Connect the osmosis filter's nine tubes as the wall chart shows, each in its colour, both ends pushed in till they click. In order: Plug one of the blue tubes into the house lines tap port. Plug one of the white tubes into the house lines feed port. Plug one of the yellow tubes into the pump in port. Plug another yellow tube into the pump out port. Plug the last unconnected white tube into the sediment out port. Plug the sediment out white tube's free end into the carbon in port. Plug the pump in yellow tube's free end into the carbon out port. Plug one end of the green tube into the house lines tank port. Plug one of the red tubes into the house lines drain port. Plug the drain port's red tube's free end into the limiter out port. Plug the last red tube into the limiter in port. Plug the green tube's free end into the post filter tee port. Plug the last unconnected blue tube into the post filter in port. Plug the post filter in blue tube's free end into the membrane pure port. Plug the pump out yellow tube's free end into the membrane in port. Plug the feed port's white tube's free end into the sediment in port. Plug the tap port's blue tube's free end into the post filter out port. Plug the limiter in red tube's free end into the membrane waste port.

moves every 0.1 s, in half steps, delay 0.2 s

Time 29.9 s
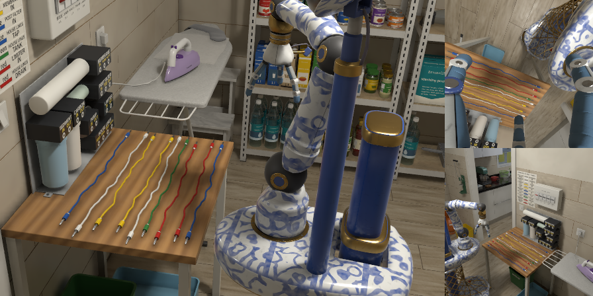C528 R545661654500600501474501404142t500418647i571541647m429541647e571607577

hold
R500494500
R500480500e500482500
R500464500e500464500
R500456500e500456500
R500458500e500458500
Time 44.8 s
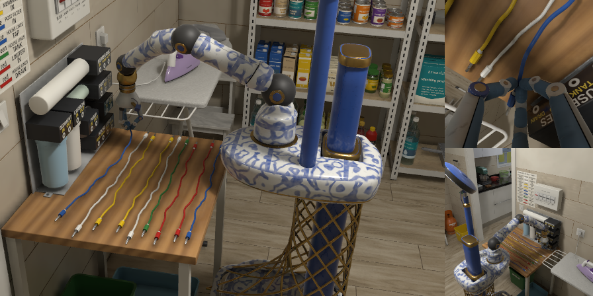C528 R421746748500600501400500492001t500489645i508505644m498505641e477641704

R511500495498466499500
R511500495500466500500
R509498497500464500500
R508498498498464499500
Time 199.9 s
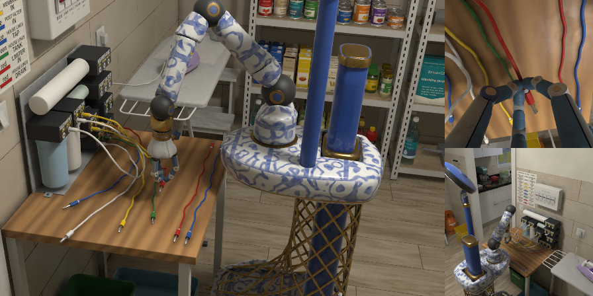C528 R462740656499600499549500413001t500498646i510508646m491505643e498612695

R512468583500534500500t500514491i482488488m512493493
R507470584500536500500t500516489i480486486m514492491
R501472585501536498500t500518488i478485484m515491490e539484543
R497476584501534498500t500516489i480486486m513492491e531492547
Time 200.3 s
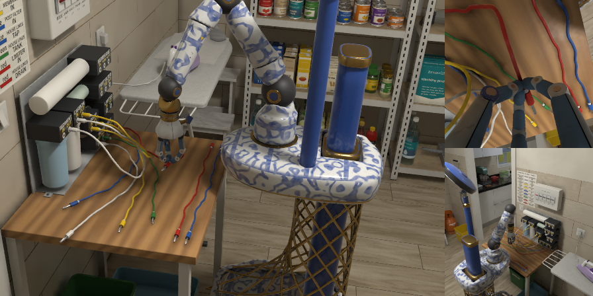C528 R465732674499600499524499403000t500499646i510508646m492505642e510604702

R491480585501536498500t500518488i478486484m515491490e528498545
R485482584501536498500t500513492i485489490m508495495e523504542
R481484583500536500500t500514491i483488489m510494494e516506537
R476488583500536500500t500509495i490492494m504497498e508510542
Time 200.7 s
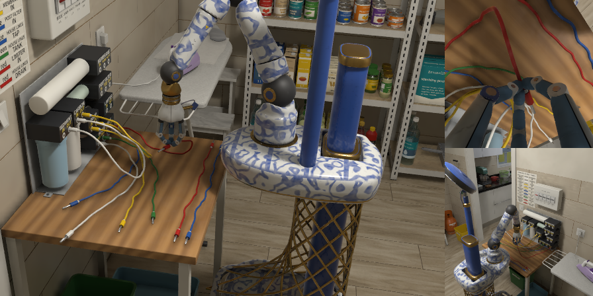C528 R464727693500600499497499400000t500499646i510508646m492505642e517604713

R472492582502534501500t500508495e502516540
R466494580503534499500m504498498
R464494577501534498500t500510494i488492493m506497497
R463498574502534501500e491526539
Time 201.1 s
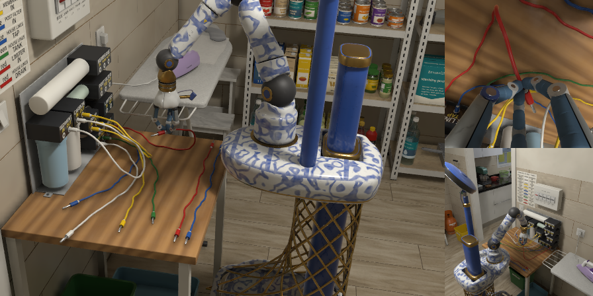C528 R458724712500600499470499405000t500499646i510507646m491505643e518607721

R460500574502534501500t500509495i490493494m504497498e490530541
R457500575502534501500
R454502573502534501500t500511494i487491492m507496496
R454504570502534501500t500513492i485490490m509495494e478540536
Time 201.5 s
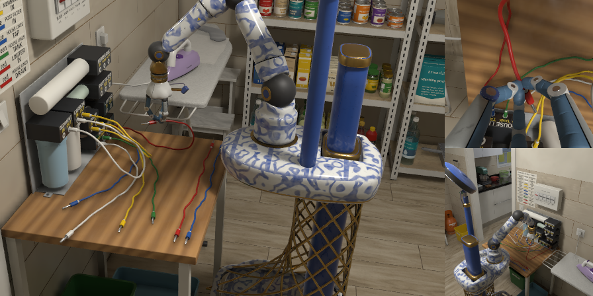C528 R449724729500600499445499416000t500499646i510507646m491505643e514613729

R454504570502534501500t500514491i482488488m512493493e477544538
R454504570501534503500t500516489i480487486m514492491
R451506566502532504500t500518488i478486484m515491490
R451508559503528502500t500519487i477485483m516490489
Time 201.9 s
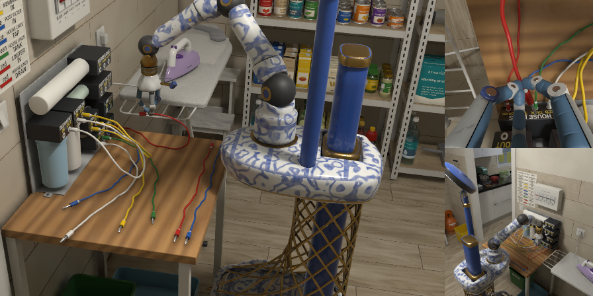C528 R439725745500600499425500434000t500499646i510507646m492505642e509623737

R453510548502524501500
R458512530502516501500
R465512517502508501500
R473508508
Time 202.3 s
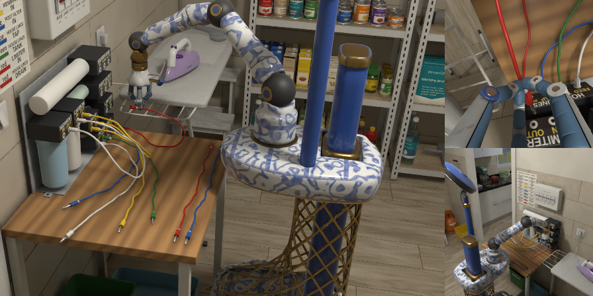C528 R429727758500600499413500450000t500499646i510507646m492505642e501633739

R483506503t500517489i479487485m513492491
R493504500t500512493i486491491m507495496
Rt500508495i490493494m503498499
hold
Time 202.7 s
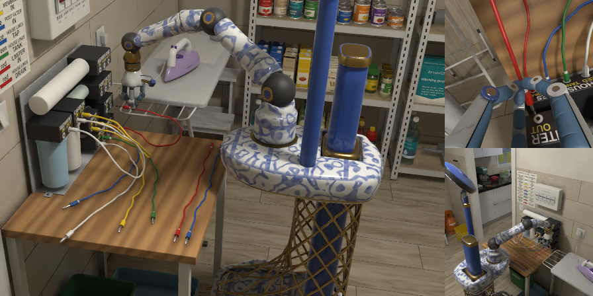C528 R424729759500600499412500452000t500499646i510507646m492505642e498637739

Rm504497498
Rt500509495i489493494
Rt500511494i486491492m507495496
R496498502t500513492i485490490m509494494
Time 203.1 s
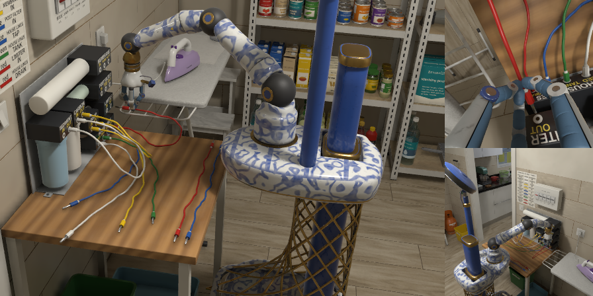C528 R424729759500600500412500452000t500499646i510507646m491505643e498637739

R489498502502502501500t500514492i484490489m510494494
R484498502502504501500t500514491i483489489m511494494
R483498501t500515491i482489488
R483500501m511493493
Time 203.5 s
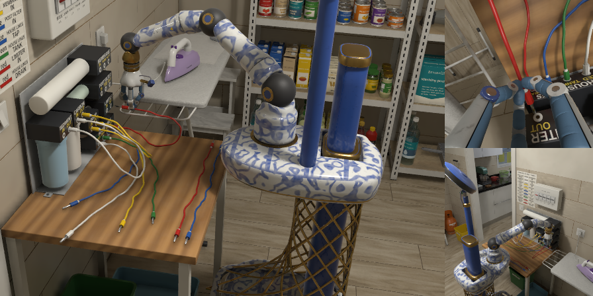C528 R422729760499600500412499453000t500499646i510507646m492505643e496638738

R483500503
R483496503t500513492i484490490m509494495
R482496502t500512493i486491491m507495496e490520501
R484496502m508495496e492520504
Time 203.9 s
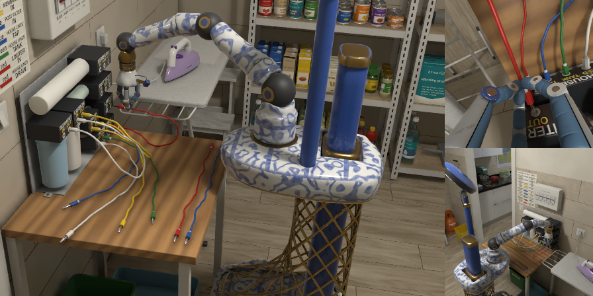C528 R418728760499600500411500454000t500499646i510507646m492505643e493642737

R487496501i485491491e495514504
R490498501t500506495i489493493m505497497
Rt500494499i498498498m498501501
Rt500485500i504502500m494503503
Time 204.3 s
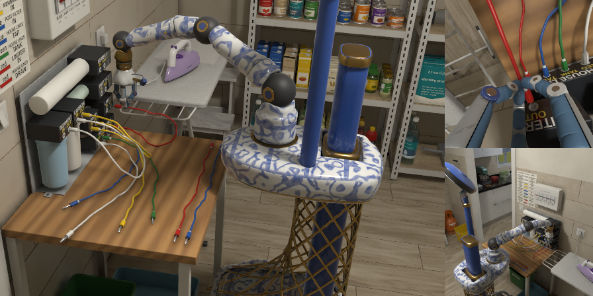C528 R416728761500600500411500454000t500499646i510506646m492505643e492645738

Rt500485500i504503500m494504503
Rt500487501i504504501m494504503
Rt500496501i502502501m496504503
Rm497503502
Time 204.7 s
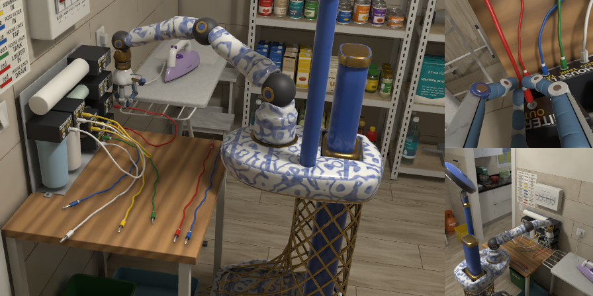C528 R415728761499600500411500454015t500484646i514508646m487507645e492645738

Rt500501500m499502501
R499500502m500501500
R499500502501502503500
R503502499502504516500m501500500
R508502498503504528500
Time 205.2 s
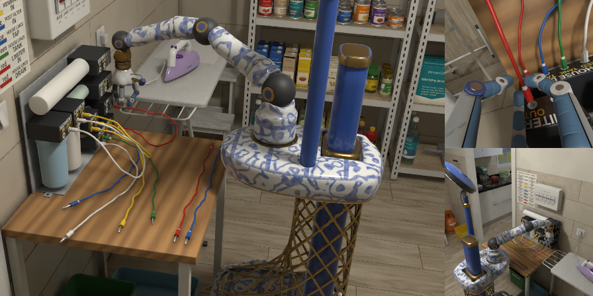C528 R415728761499600500411499454020t500482647i515509647m484509647e492645738

R512500496502504533500m501499499
R512502496502506533500
R509502497502506533500
R509502497503504535500
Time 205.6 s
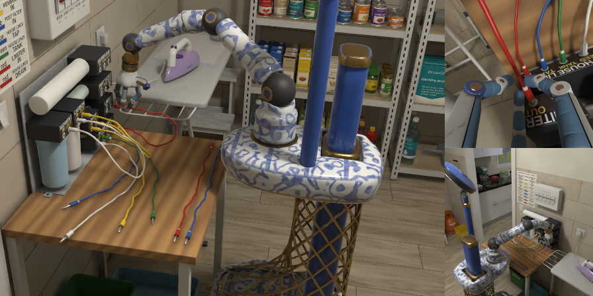C528 R416728760479598504411482457019t500482647i515509647m485509647e504633742

R509502497503504535500
R509502497501506534500t500503500i498498500m502499500
R509504497502506533500t500504499i495497498m504498499
R509502497502504533500t500511495i485491492m514492493
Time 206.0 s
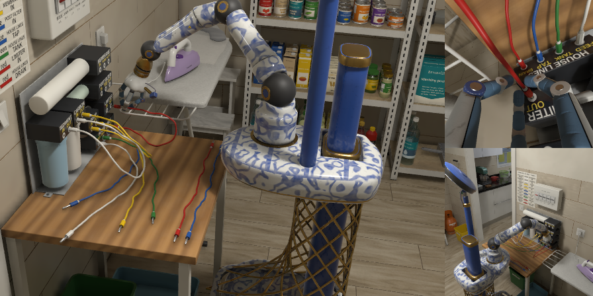C528 R417729760454589508417461460019t500482647i515509647m485508646e512625742

R507500497501502520500t500502499i497499499m502499499
Rt500508497i490494495m509495495
Rt500509496i488492493m511494494
R500500500500500500500t500512494i484490490m514492491
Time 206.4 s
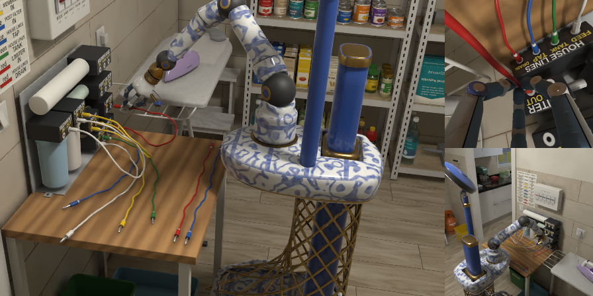C528 R418729759439579510425447462007t500488645i510506645m491505644e512621738

Rt500519489i476485481m522487483
Rt500520488i474484479m524487481
R494498501i474484478m524487480
R486496503i474483478
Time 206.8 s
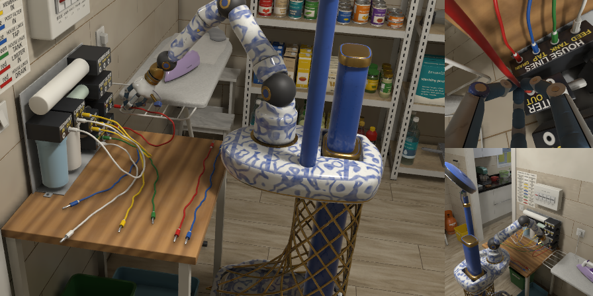C528 R418729759439579510425446462002t500491644i508506645m493504644e512622738

R481496504t500520487
R477498502m524487480
R473498504
R471498504
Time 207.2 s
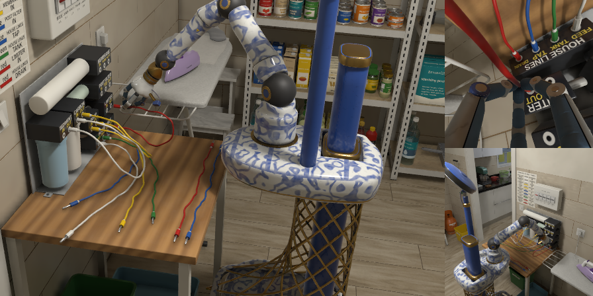C528 R416728760439579510424447462001t500491644i509505645m494502643e512623739

R471500504t500519488i473487480m522491483
R471500504
R479502503
hold
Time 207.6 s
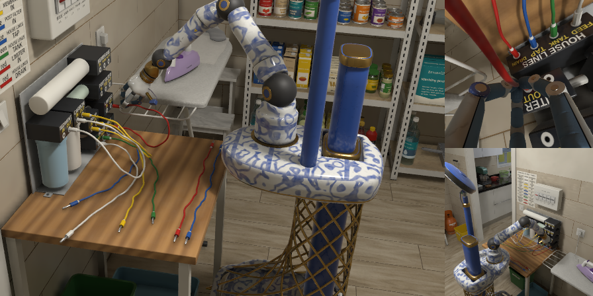C528 R413728760440579510424447462000t500491644i510502644m495499642e510625740

hold
hold
R492500502
R496500499m521492483
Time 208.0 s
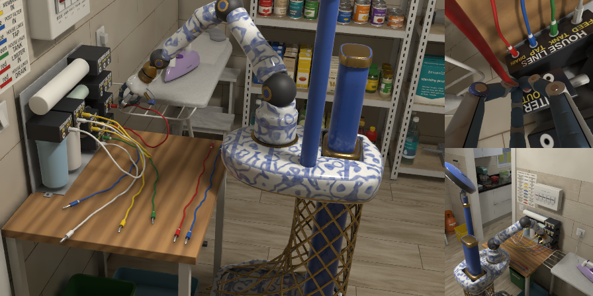C528 R412728760440579510424447462000t500491644i510502644m495499642e510625740

R500502500t500513492i480492487m514495490
R504502501t500500499i495501498m500504500
R503500499t500490502i506507502m489510504
Rt500489503i507508503m487511505
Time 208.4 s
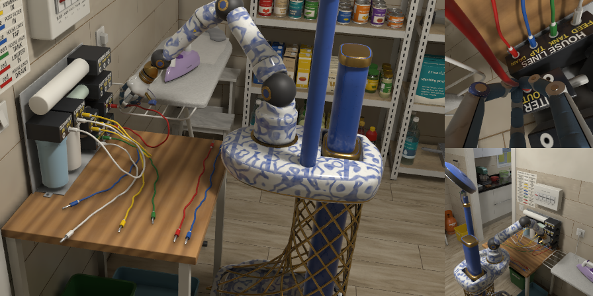C528 R413728760439579510425447462001t500490644i511502644m495500642e511624739

R500496500t500490502i507509503m487509505
R506492499t500495501i504504502m494504502
R521478497t500499500i501501500
R535466494t500501500m501500500
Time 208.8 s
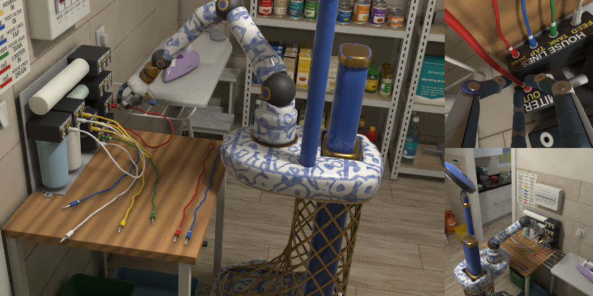C528 R414727760439579510425447462026t500478647i518511647m482510647e511623739

R548456489498502499500t500502500
R558454485498504496500
R567464479497506491500
R575478473493512486500
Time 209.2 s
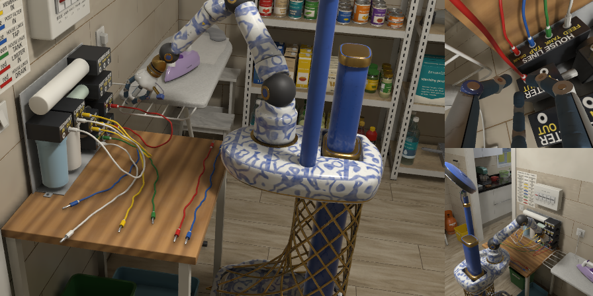C528 R424718758440579511423447463024t500480647i517510646m483510647e521614736

R583492469490516479500
R589504468488518475500
R593514468488520475500
R592520470489520476500
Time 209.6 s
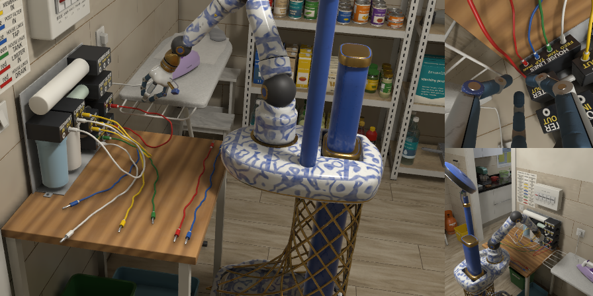C528 R442716751453587512413456476024t500480647i517510646m483510647e530605728

R593528475489520476500
R592532477489518476500
R594536478487518477500
R593538480488518478500e512500501
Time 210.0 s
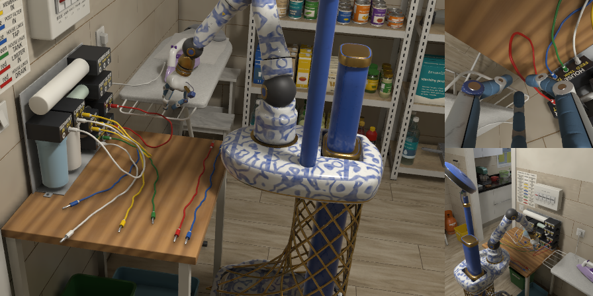C528 R463722745470595510405471492024t500480647i517510646m483510647e534601722

R591540482491518477500
R587538481490518479500
R583538480491516482500
R582536482491514482500
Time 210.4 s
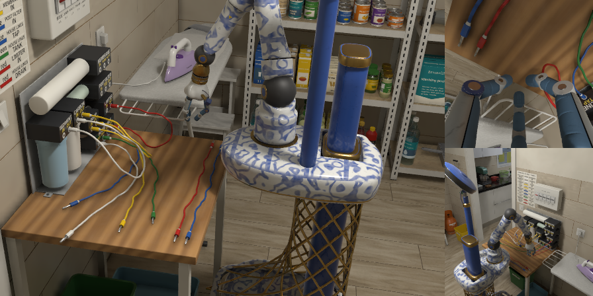C528 R484731741486599506401486507024t500480647i517510646m483510647e535601721

R570536484492512483500
R557538487494510487500
R533530491498506492500
R515520496
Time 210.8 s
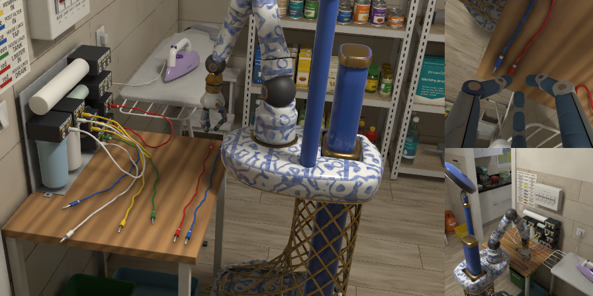C528 R500740737498600501401497517024t500480647i517510646m483510647e532602723

R506510499
hold
hold
hold
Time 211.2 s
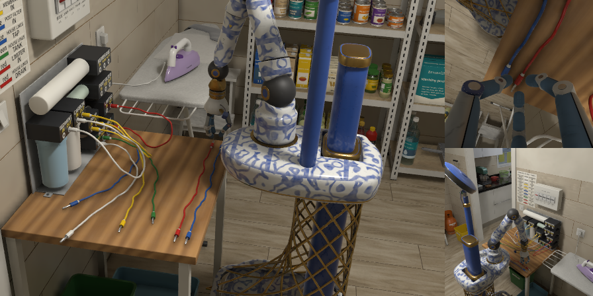C528 R502743737499600501402499518024t500480647i517510646m483510647e529603723

R494510501498500499500
R487522501
R479534503
R479542503
R482538502
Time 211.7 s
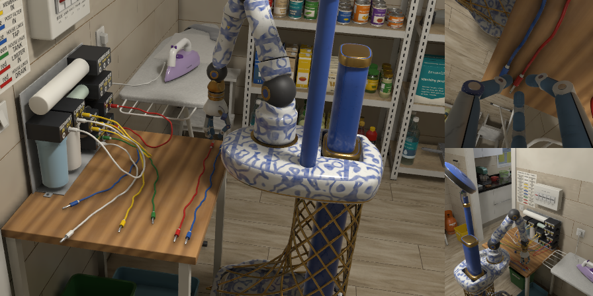C528 R500746737500600500402500518024t500480647i517510646m483510647e523607725

R489530502
R496526499
R500522500
R500516500
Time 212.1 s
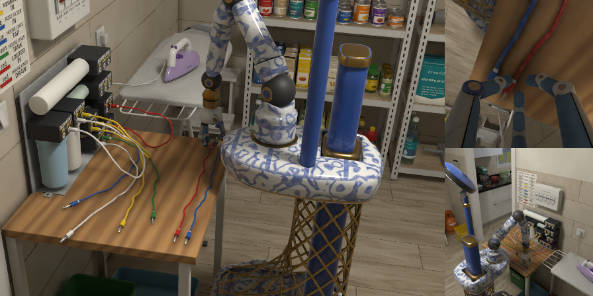C528 R497754737500600500402500518024t500480647i517510646m483510647e514613728

R500512500t500503500i498498500m502498500
R500512500t500505500i496497500m504497500
R500510500m504497500
R500506500t500502499i497498499m503498499
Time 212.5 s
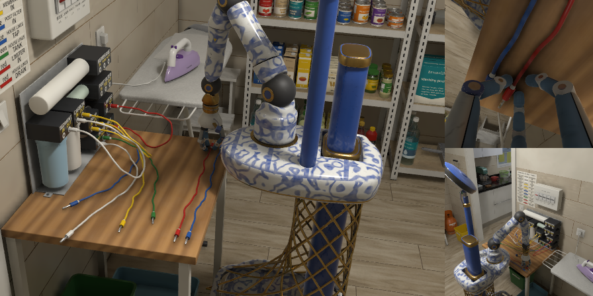C528 R497758737500600500402500518022t500482647i516510646m484509647e511615729

Rt500510496i489493494m512493494
Rt500517491i480489487m521488487
Rt500520489i478487484m523486483
Ri481488486m517488487
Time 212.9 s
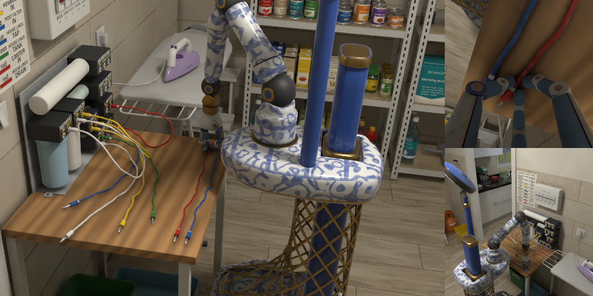C528 R497759737500600500402500518008t500486645i510506644m491506644e510616729

Ri482489487m512489490
hold
R500494500
R500482500
